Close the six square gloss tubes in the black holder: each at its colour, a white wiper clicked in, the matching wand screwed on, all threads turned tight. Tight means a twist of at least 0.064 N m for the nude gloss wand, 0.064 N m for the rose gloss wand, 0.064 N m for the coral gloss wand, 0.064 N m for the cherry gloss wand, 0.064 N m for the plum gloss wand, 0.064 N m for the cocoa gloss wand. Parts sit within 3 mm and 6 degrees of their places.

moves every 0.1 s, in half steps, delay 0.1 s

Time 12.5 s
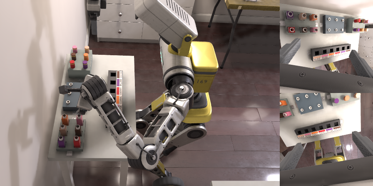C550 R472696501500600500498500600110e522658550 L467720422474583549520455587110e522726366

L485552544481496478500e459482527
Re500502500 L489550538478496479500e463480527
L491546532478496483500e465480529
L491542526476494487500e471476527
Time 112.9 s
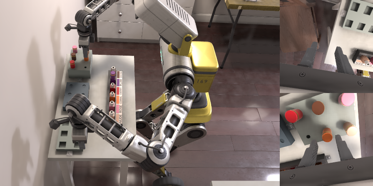C550 R454768532500600500500500600040e501702585 L469744389500600500497500600040e530717362

R500528500
R500514500
hold
R500500500
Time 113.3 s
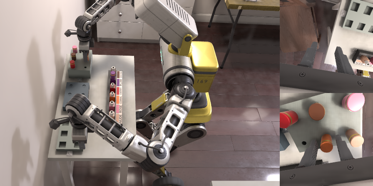C550 R454775532500600500497500600040e500705585 L469744389500600500497500600040e530717362

hold
R500500500500500500480
R500500500
hold
hold
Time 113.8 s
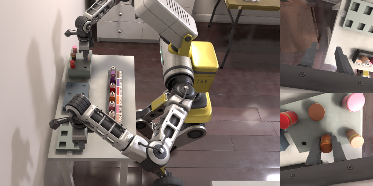C550 R454775532500600500497500600023e500705585 L468744389500600500497500600040e530717362

hold
R500500500500500500495
hold
R500496500
R500492500
R500478500
R500460500
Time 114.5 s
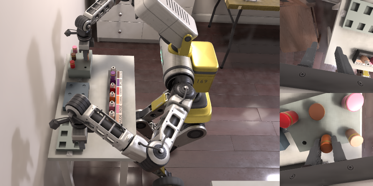C550 R454774532500600500497500600023e501705585 L468744389500600500497500600040e530717362

R500430500
R504408494500498500500
R521412466500484500500e504458484
R540434435500468498500e495460470
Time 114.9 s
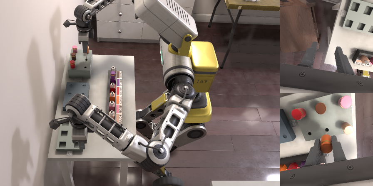C550 R454758531499600500496500600023e502700585 L468744389500600500497500600040e530717362

R554458413502450498500
R560478403500436500500
R562490399500430500500
R562494399500428500500
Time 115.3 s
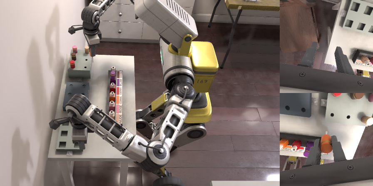C550 R466750512500600500457500590023e500694578 L469745389500600500497500600040e530717362

R564498397500428498500e474488433
R564502397498430498500e474490425
R562506399498430500500e476496421
R558510407498434500500e478504421
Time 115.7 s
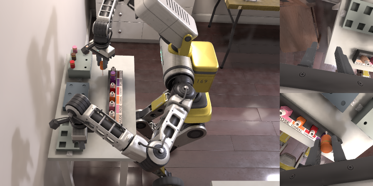C550 R478749493500600501420500561023e494691563 L468744389500600500497500600040e530717362

R548512421500448500500e484506428
R538514437500464500500e489506440
R525516459498480500500e493506460
R515514476
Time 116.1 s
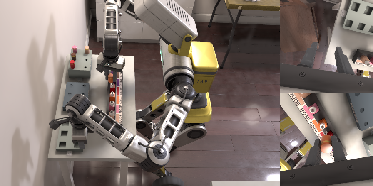C550 R489752475500600501403500525023e490692547 L469745389500600500497500600040e530717362

R506510492
R502504498
hold
hold
R500516500
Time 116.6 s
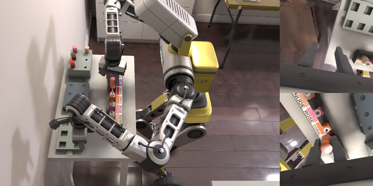C550 R491754472500600500402500522023e489693544 L468745389500600500497500600040e530717362

R498534500
R500550500
R500556502
R500556500
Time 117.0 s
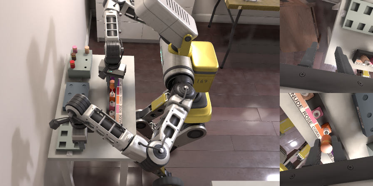C550 R491760472500600500402500522023e488696544 L468745389500600500497500600040e530717362

R500550500
R500538500
R500524500500508500500e498506498
R500512500500548500500e502492496
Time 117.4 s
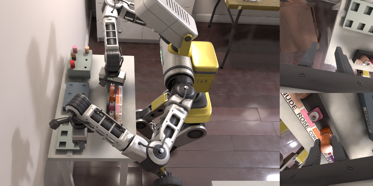C550 R491770472500600500402500522023e486701543 L468744389500600500497500600040e530717362

R500504500500592500500e506480494
R500504500500614500500
R500504500500618500500
R500504500500618500500e508478492
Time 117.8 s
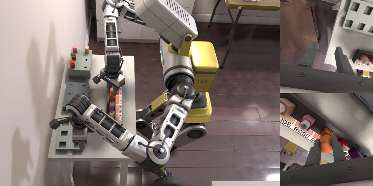C550 R491772472500600500429500570023e487698542 L469744389500600500497500600040e530717362

R500504500500618500500
R502504500500618500500 L500500500
R502504500500620500500e512472490
R502504500498620500500
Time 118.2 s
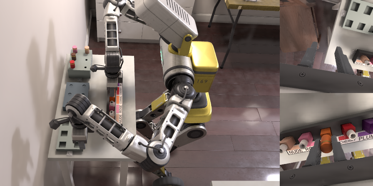C550 R491772472500600500508500600023e489694540 L469745389500600500497500600040e530717362

R500504500498618500500e514470488
R500504498500618500500
R500504498500618500500
R500504498498618500500e520468482
